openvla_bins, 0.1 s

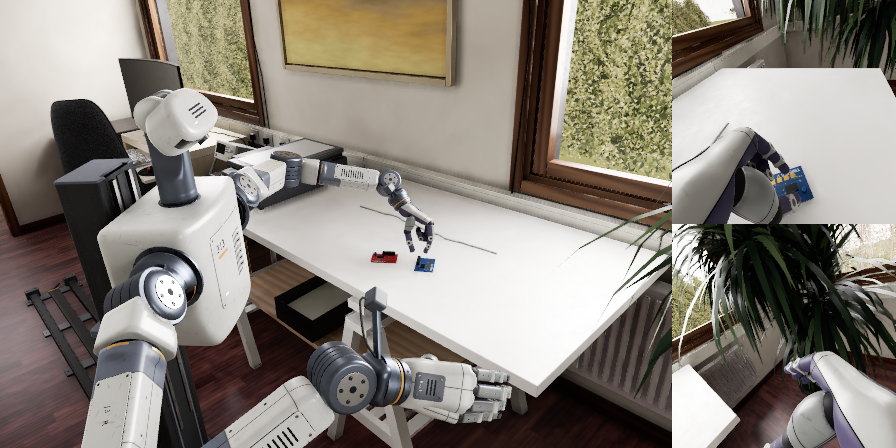R 188 221 752, 45 19 87, 88 9 -47, 96, tips 15 -12 123, 21 106 124, 4 106 125, -13 107 122, -28 104 102. L 249 73 1515, -5 100 -3, -97 -4 25, 13, tips 15 -27 124, 15 -67 126, 6 -44 74, -10 -40 66, -21 -40 59. Base. Camera 1526, -7 -90 -42

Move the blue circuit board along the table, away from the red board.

128 128 128 128 128 128 255 128 128 128 128 128 128 128 128 128 128 128 128 128 128 128 129 128 135 128 129 128 35 128 128 128 128 128 128 128 128 128 128 128 128 128 128 128 128 128 128
